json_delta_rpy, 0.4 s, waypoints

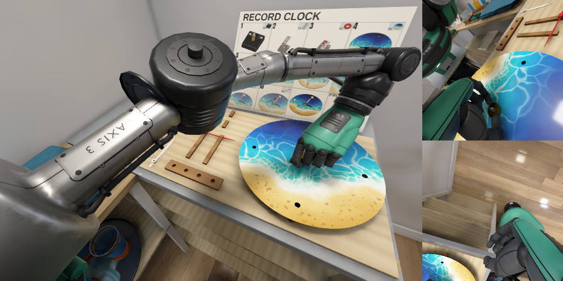R 338 -346 117, 40 82 -40, -17 -36 -92, 14, tips 15 32 125, 21 62 126, 4 62 126, -12 61 122, -28 64 109. L 488 -49 34, -1 -2 -100, 84 -54 0, 13, tips 19 -27 108, 18 -64 107, 6 -45 63, -10 -43 56, -22 -42 50. Base. Head 23 32. Camera 191 34 370, 62 33 -71, 38 -92 -10

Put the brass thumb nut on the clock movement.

{"right": {"position": {"x": -0.1, "y": 0.2, "z": 0.2}, "thumb": {"thumb_x": 0.0, "thumb_y": 0.1, "thumb_z": 0.0}, "index": {"index_x": 0.1, "index_y": 0.7, "index_z": -0.1}, "middle": {"middle_x": 0.0, "middle_y": -0.1, "middle_z": 0.0}, "ring": {"ring_x": 0.0, "ring_y": -0.1, "ring_z": 0.0}, "little": {"little_x": 0.1, "little_y": 0.4, "little_z": 0.0}}, "left": {"position": {"x": 2.1, "y": 1.0, "z": -0.4}, "rotation": {"roll": 0.7, "pitch": -0.5, "yaw": 22.5}, "grip": 0.22, "thumb": {"thumb_x": -1.1, "thumb_y": 6.8, "thumb_z": 0.0}, "index": {"index_x": -0.9, "index_y": -6.6, "index_z": -0.1}, "middle": {"middle_x": 0.0, "middle_y": 1.0, "middle_z": 4.0}, "ring": {"ring_x": 0.0, "ring_y": 1.0, "ring_z": 2.0}, "little": {"little_x": 0.6, "little_y": 0.5, "little_z": 0.2}}, "base": {"forward": 0.2, "left": 0.1, "turn_left": 0.0}}
